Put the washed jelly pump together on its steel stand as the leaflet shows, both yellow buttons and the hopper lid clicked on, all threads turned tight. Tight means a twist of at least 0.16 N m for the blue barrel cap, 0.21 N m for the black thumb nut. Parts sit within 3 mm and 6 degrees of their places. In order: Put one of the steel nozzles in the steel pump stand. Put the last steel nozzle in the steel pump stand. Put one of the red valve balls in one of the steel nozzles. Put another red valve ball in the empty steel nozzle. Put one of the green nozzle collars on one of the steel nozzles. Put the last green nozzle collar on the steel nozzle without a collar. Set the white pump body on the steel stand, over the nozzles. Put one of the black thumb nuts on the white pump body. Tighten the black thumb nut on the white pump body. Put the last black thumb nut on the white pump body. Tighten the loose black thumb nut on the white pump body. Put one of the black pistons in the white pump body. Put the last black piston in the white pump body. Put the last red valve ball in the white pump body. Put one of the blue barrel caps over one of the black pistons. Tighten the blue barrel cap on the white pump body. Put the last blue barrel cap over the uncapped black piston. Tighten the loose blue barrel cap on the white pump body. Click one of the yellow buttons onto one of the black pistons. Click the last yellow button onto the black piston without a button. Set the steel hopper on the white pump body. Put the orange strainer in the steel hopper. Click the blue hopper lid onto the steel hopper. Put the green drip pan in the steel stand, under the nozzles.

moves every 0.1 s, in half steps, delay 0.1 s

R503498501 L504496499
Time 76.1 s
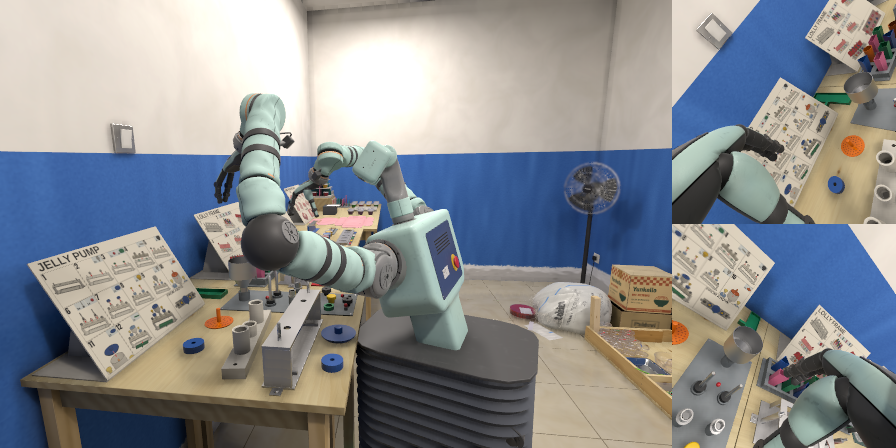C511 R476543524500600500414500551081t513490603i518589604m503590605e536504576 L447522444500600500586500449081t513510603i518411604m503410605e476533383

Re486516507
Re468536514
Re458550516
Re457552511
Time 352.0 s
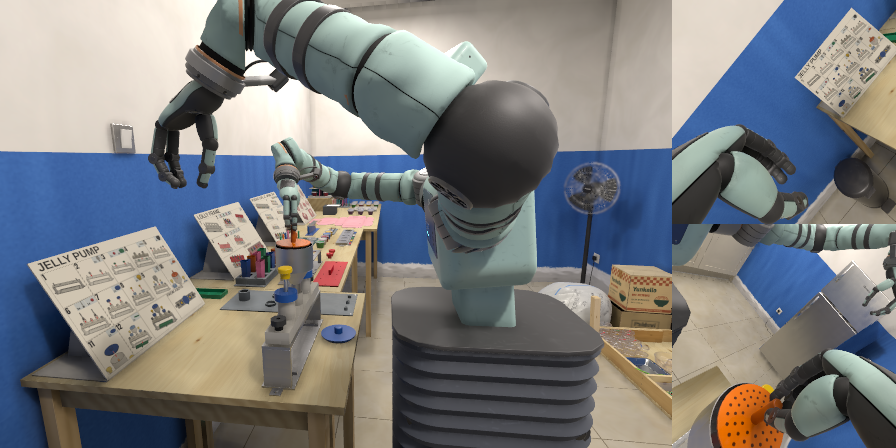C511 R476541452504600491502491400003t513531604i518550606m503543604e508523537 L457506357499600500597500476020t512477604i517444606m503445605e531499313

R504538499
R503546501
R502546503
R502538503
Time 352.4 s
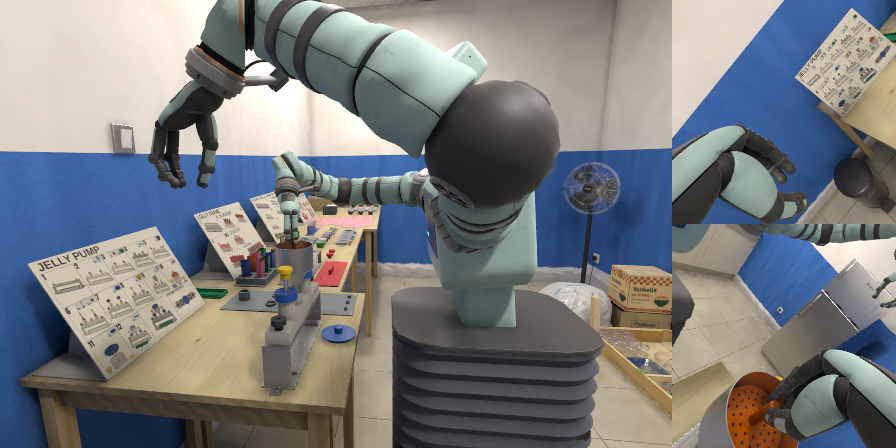C511 R476551452504600491502491400003t513531604i518550606m503543604e509530538 L457506356499600500597500476020t512477604i517444606m503445605e531499313

R504526502
R503512501
hold
hold
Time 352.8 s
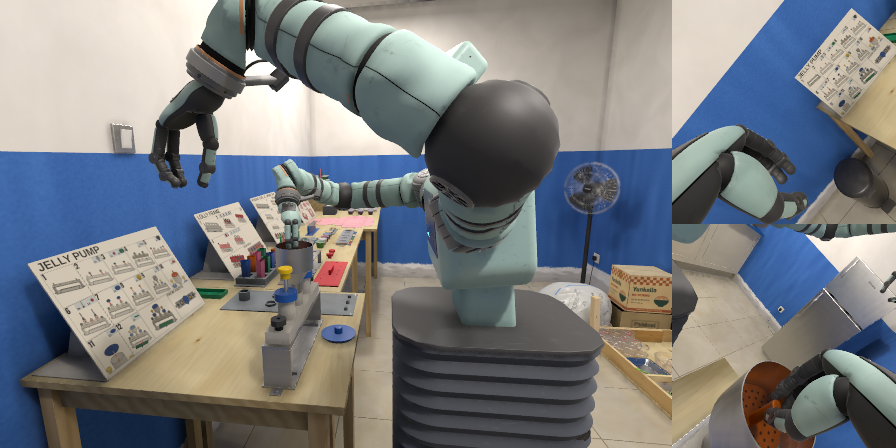C511 R477554452504600491502491400003t513531604i518550606m503543604e509532538 L457506357499600500597501476020t512477604i517444606m503445605e531499313

hold
R501490502503500501500t501508498i500490496m500501501
R501474502506500501500
R503462501507500503500
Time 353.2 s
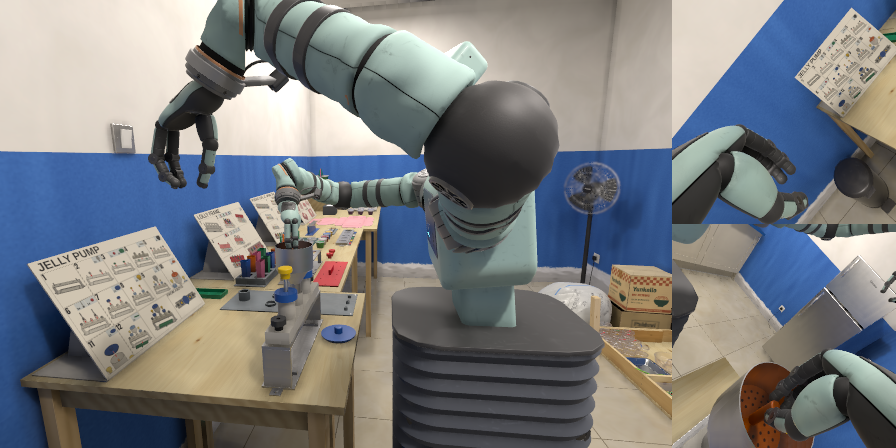C511 R476552452503600493502493400003t512530604i518549605m503544604e508529537 L456506357500600500597500476020t512477604i517444606m503445605e531499313

R503458501505500504500
R503458501505500504500
R503458501507500503500
R502460499506500501500
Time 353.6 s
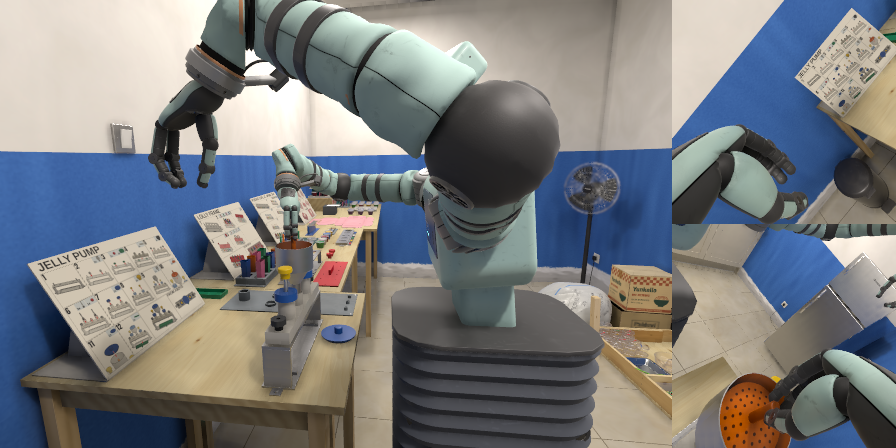C511 R476543452501600498502498400003t512530604i519548605m503544605e507522536 L457506357499600500597500476020t512477604i517444606m503445605e531499313

R500464500504500502500t503506498i499494498
R503478501
hold
hold
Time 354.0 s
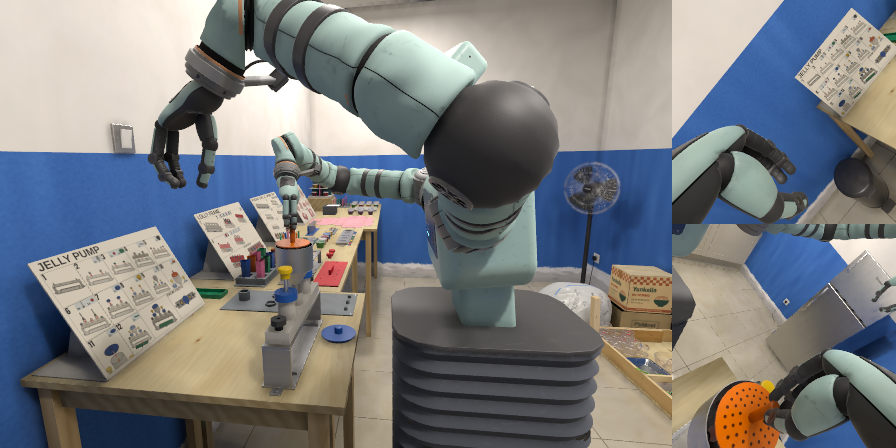C511 R476539451500600500502500400004t513530604i519549605m503544605e507518535 L457506356499600500597500476020t512477604i517444606m503445605e531499313

hold
hold
R504496507492500503500
R507494510487500506500
R507502510491500504500
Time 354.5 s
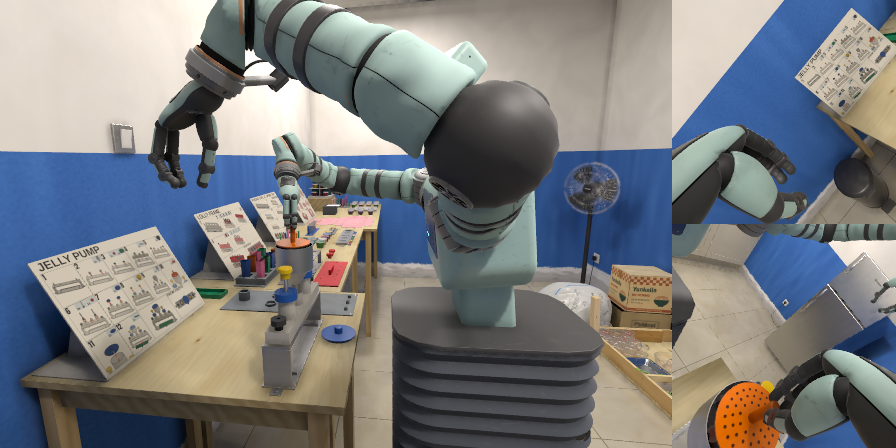C511 R476538452499600496502496400004t513530604i519549605m503544605e508520537 L456506356499600500597500476020t512477604i517444606m503445605e531499313

R505514504
R503526501
R503538501
R503546501
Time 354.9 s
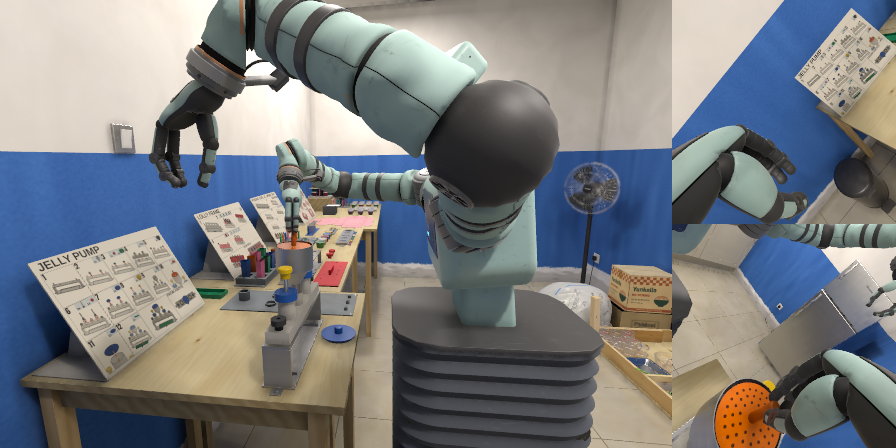C511 R477543452498600493503493400004t513530604i519549605m503544605e509525538 L457506357499600500597500476020t512477604i517444606m503445605e531499313

R502548503
R502538503
R504524502
R503512501
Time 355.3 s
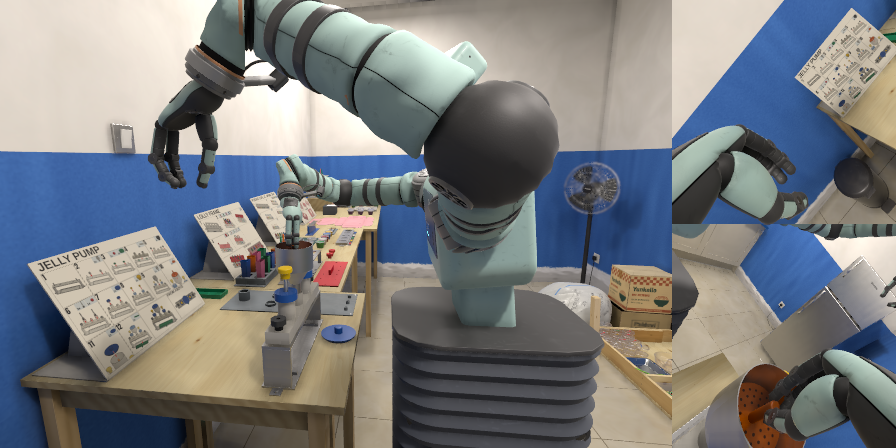C511 R477553452498600493503493400004t513530604i519549605m503544605e510530539 L457506357499600500597500476020t512477604i517444606m503445605e531499313

R503502501
Ri498492497
Rt503508498m500499500
R501498502t503509497i499491496m500499499
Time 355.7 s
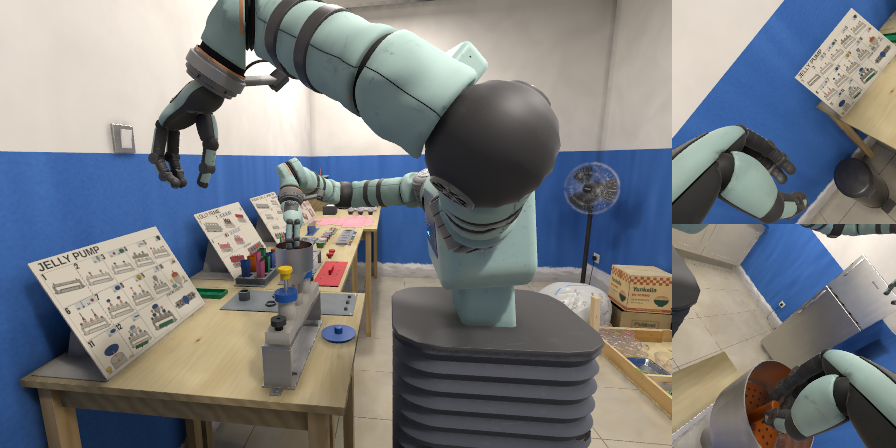C511 R477553452498600493503493400004t513530604i517549605m503544605e510531539 L457506356499600500597500476020t512477604i517444606m503445605e531499313

R501486502502500499500
R502472499
R502462499504500499500t502506499i499493498m500501501
R502460499506502498500
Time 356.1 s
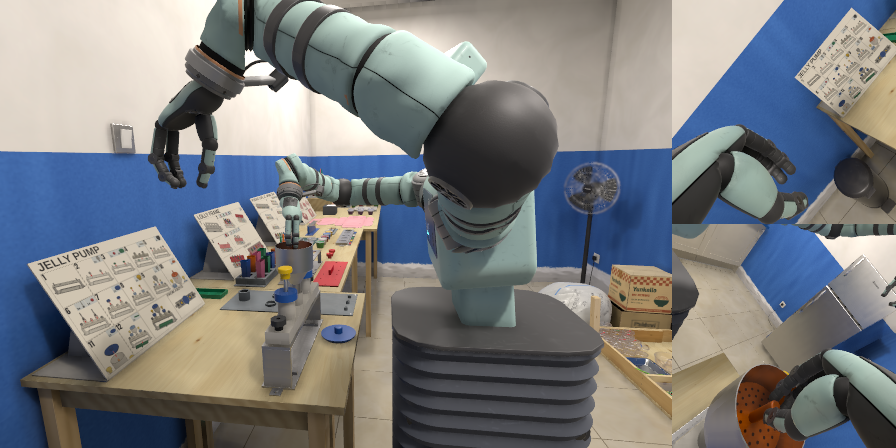C511 R476549452498600495503495400004t513530604i518549605m503543604e508527538 L456506357499600500597500476020t512477604i517444606m503445605e531499313

R502460499
R500460500504500499500
R500462500
R502466499503500498500
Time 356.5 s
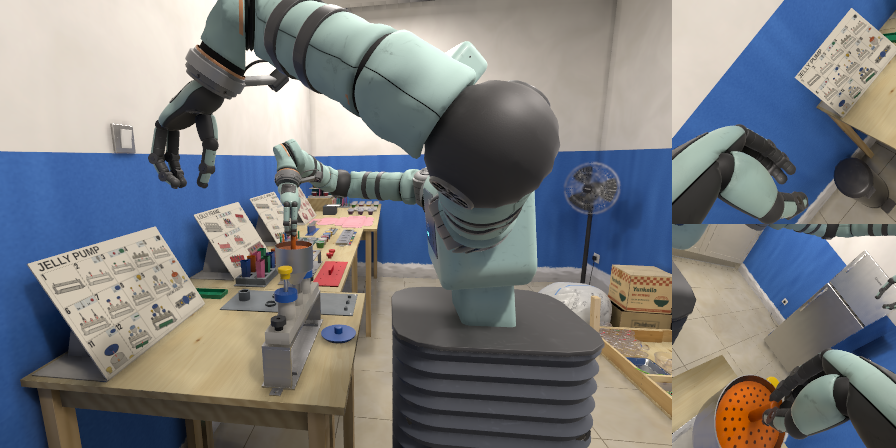C511 R476541451499600499502499400005t514530605i517549605m503544605e507520536 L457506357499600500597500476020t512477604i517444606m503445605e531499313

R503480501502500499500
R503492501
hold
hold
R506494506498500504500t500507497m500499499
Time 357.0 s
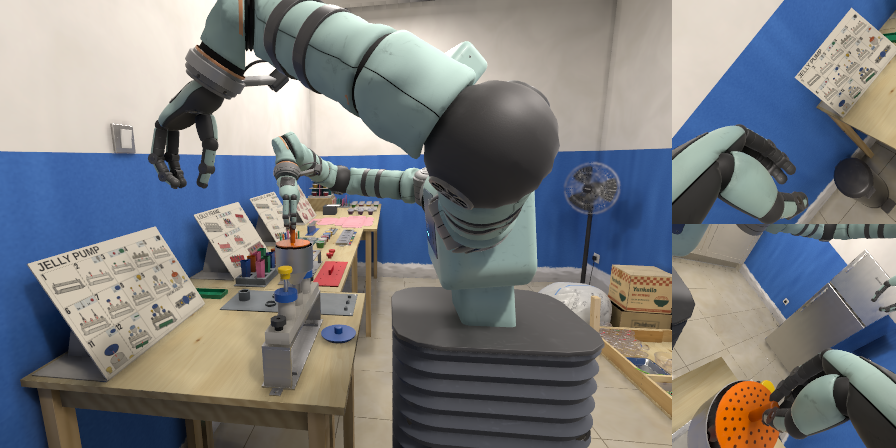C511 R476539451500600500502500400005t514530605i517549605m503544605e507518535 L457506357499600500597500476020t512477604i517444606m503445605e531499313

R510494508497500509500
R509502506497500507500
R505512504
R501526502
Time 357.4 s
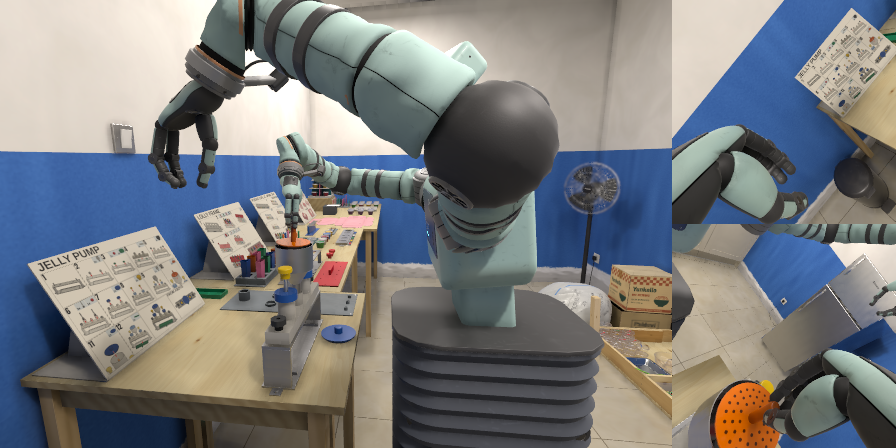C511 R477539452496600498502498400004t513530604i517549605m503544604e508519537 L457506357499600500597500476020t512477604i517444606m503445605e531499313

R503538501
R503546501
R502548503t501508498
R502538503
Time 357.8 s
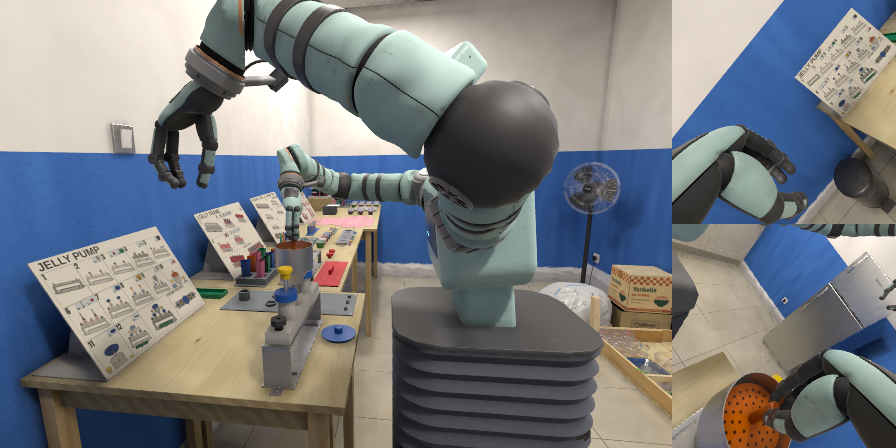C511 R477548452496600498502498400004t513530604i517549605m503544604e508526538 L456506356500600500597500476020t512477604i517444606m503445605e531499313

R504524502
R503512501
R503502501i500492497
hold
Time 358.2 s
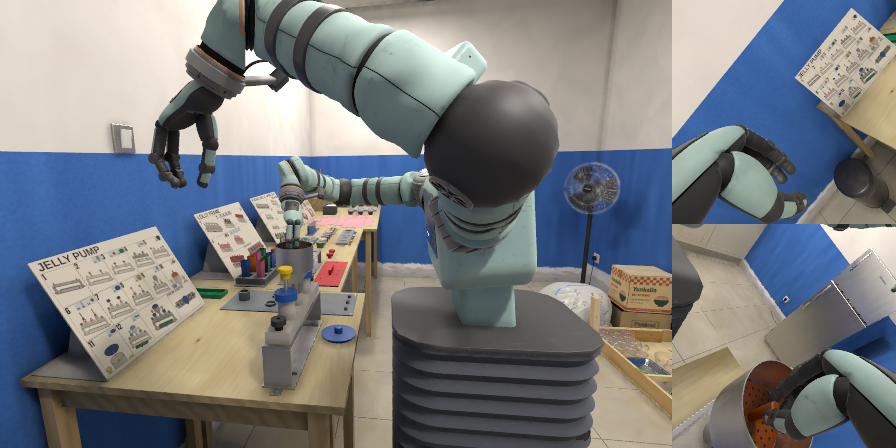C511 R477553452496600498502498400004t513530604i517549605m503544604e509528538 L457506357499600500597500476020t512477604i517444606m503445605e531499313

Rt501510497m501499499
R502496503i499492497
R501484502
R502470499502500499500
R502464499501500497500
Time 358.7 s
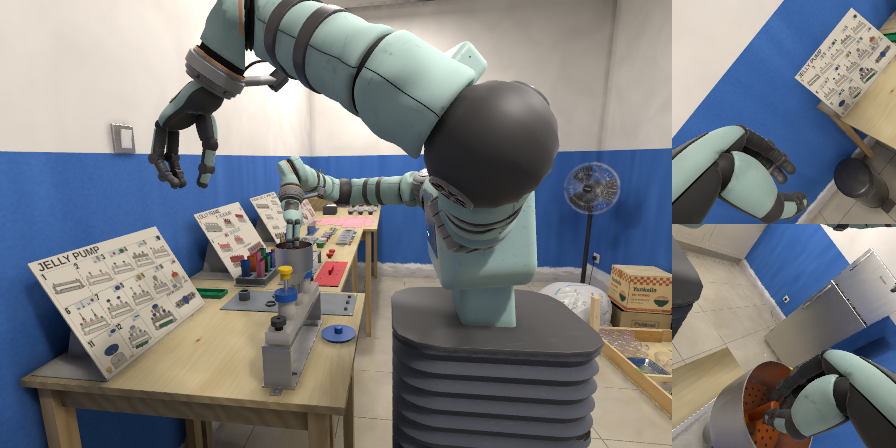C511 R477551452496600498502498400004t513530604i517549605m504544604e508526538 L456506357499600500597500476020t512477604i517444606m503445605e531499313

R500462500501500497500
R500462500501500497500
R500462500501500497500
R501464502
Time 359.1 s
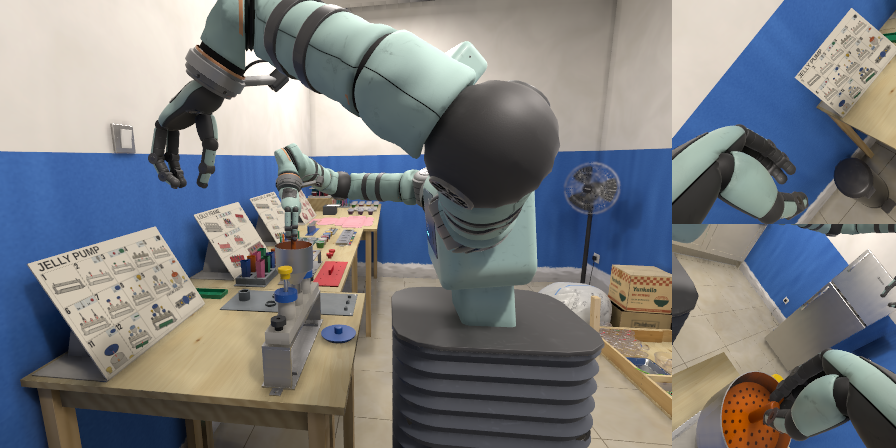C511 R476544451499600499502499400004t513530604i517549605m504544604e507521536 L457506356499600500597500476020t512477604i517444606m503445605e531499313

R501466502502500499500
R501478502
hold
hold
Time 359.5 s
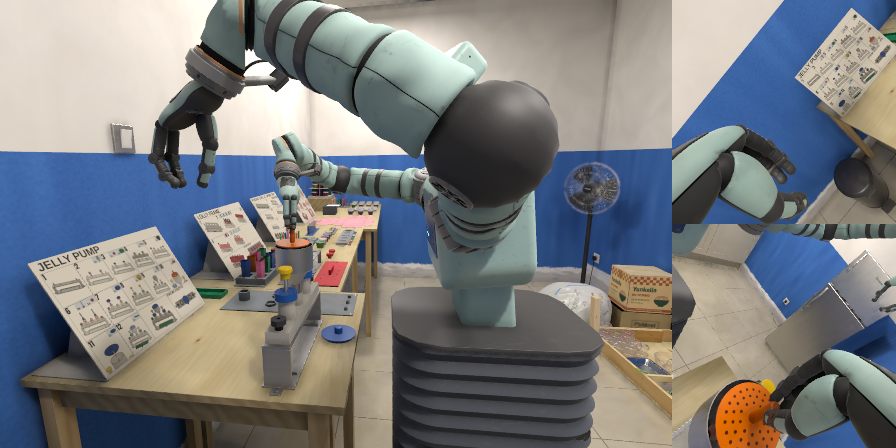C511 R476539451500600500502500400004t513530604i517549605m504544604e507517535 L457506356499600500597500476020t512477604i517444606m503445605e531499313

hold
R506496506493500500500
R509496506489500502500
R507504507492500503500
R505514504
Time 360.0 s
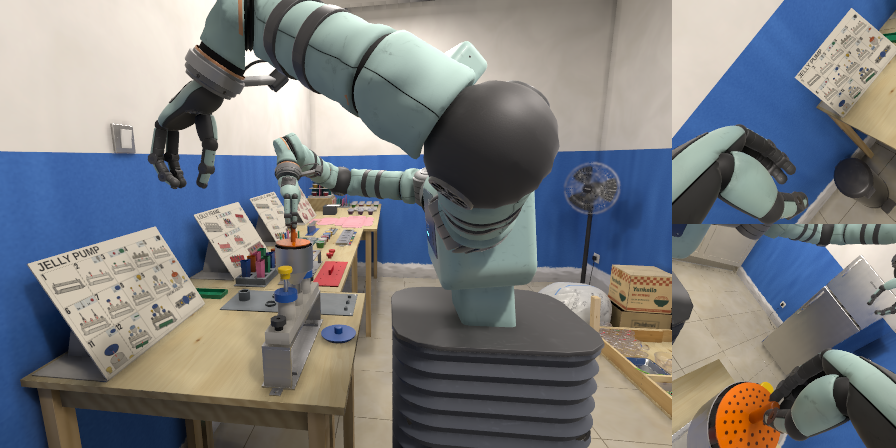C511 R477539452499600495502495400004t513530604i517549605m504544604e508520537 L457506357499600500597500476020t512477604i517444606m503445605e531499313

R503526501499500498500
R503536501
R503544501
R504548502
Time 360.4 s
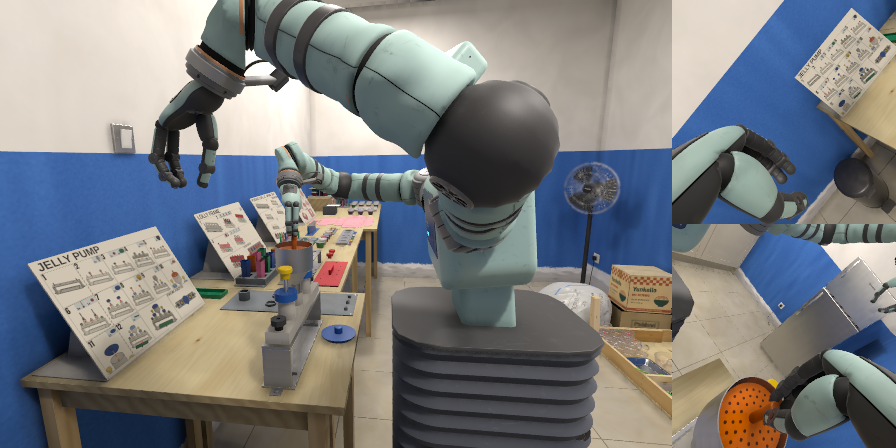C511 R477546452499600494502494400004t513530604i517549605m504544604e509526538 L456506356499600500597500476020t512477604i517444606m503445605e531499313

R504540502
R502526503
R501512502
hold
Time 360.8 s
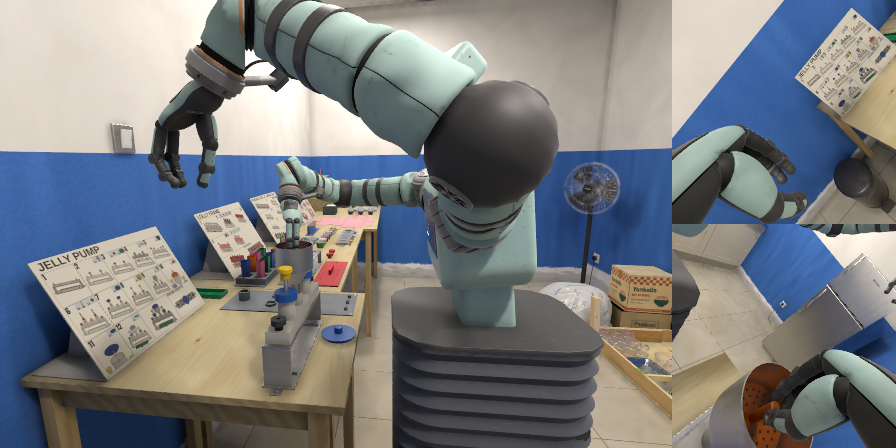C511 R477553452499600494502494400004t513530604i517549605m504544604e509530538 L457506357499600500597500476020t512477604i517444606m503445605e531499313

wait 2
Rt501507498i500494498m500499500
Rt500502499i500498499
Rt500499500i500501500m500501500
Rt500499500i500501500m500502500
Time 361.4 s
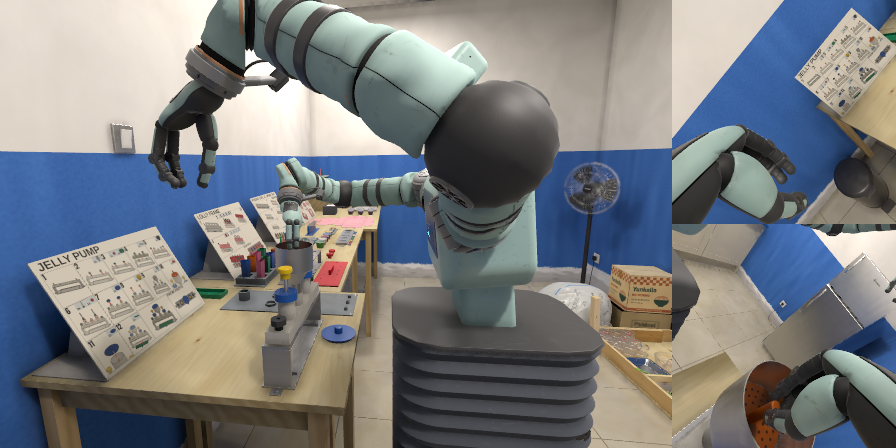C511 R477554452499600494502494400005t513529604i518550605m504544604e509530538 L457506357499600500597500476020t512477604i517444606m503445605e531499313

Rt500498500i500502500m500503500
Rt500498500i500502500m500503500
R504496502t500494500i500506500m500508500
Rt500496500i500504500m500508501
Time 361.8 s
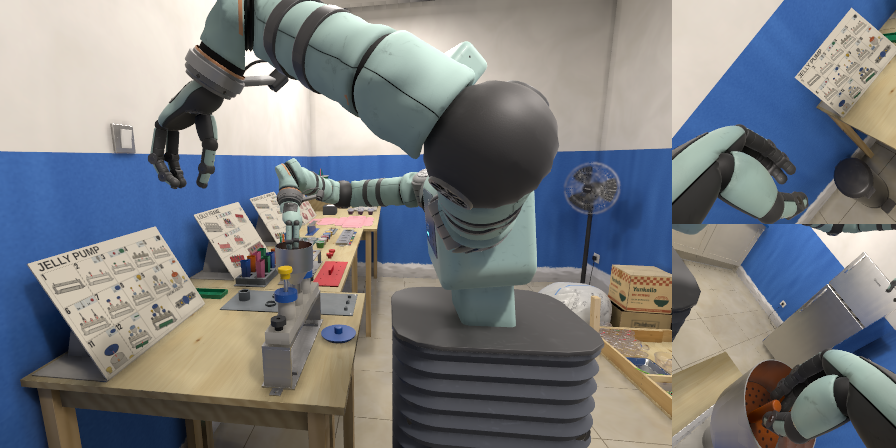C511 R477554452499600494502494400012t513526604i518553605m504549604e509530538 L456506357499600500597500476020t512477604i517444606m503445605e531499313

Rt500497500
Rm500503501
hold
hold
R503472501
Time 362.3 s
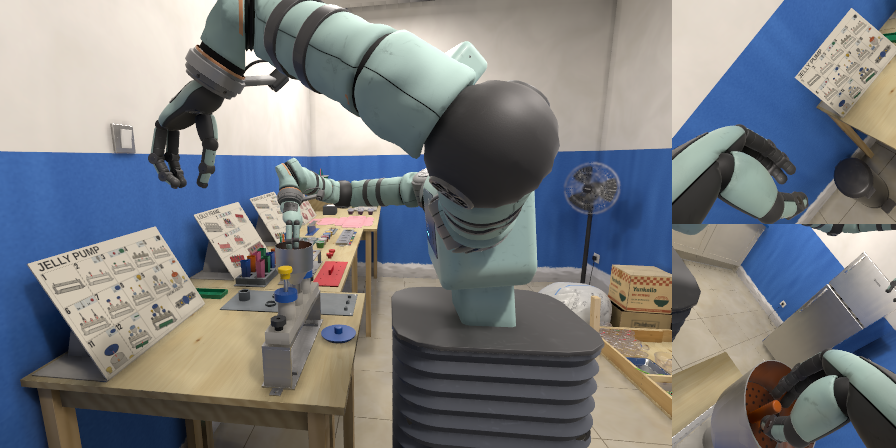C511 R477554452499600494502494400019t513523604i518555605m504555605e509530539 L457506357499600500597500476020t512477604i517444606m503445605e531499313

R508448505t500497500i500503500m500503500
R530436516503500501500t500494500i500506500m500506500
R557438532
R584474548504500499500
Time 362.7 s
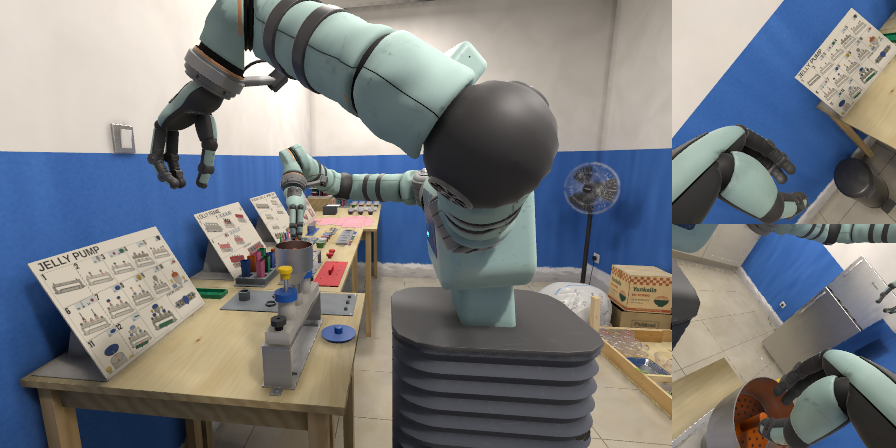C511 R483542455499600495502495400029t512519604i518560605m504560605e511521542 L456506356500600500597500476020t512477604i517444606m503445605e531499313

R599516557506500498500
R589554552507500496500
R566580538
R538596521
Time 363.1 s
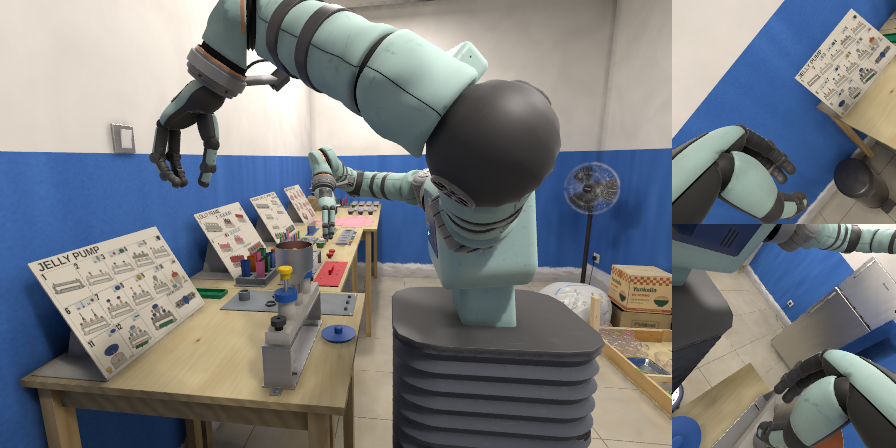C511 R500552466499600499502499400031t512518604i518561605m504561605e524525555 L457506357499600500597501476020t512477604i517444606m503445605e531499313

R515602509
R506604501502500499500
R504604499
R504604502e522578493
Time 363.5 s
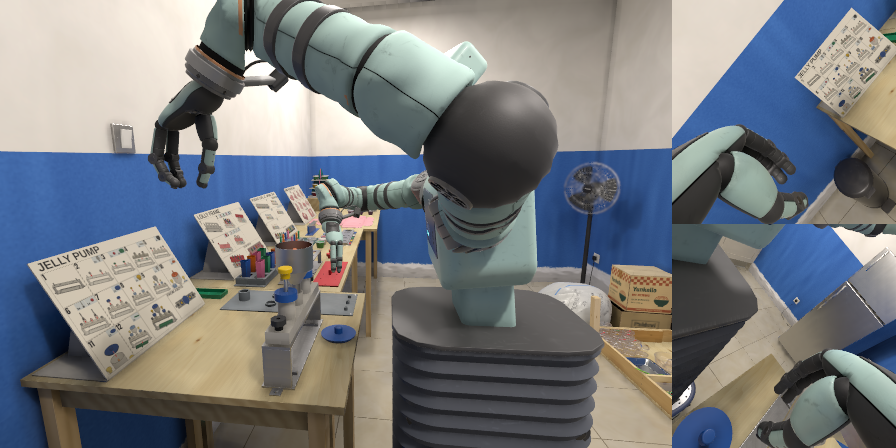C511 R502575466501600500502500400031t512518604i518561605m504561605e528540556 L456506357500600500597500476020t512477604i517444606m503445605e531499313

R504604502
R503602501
R501596502
R503578501
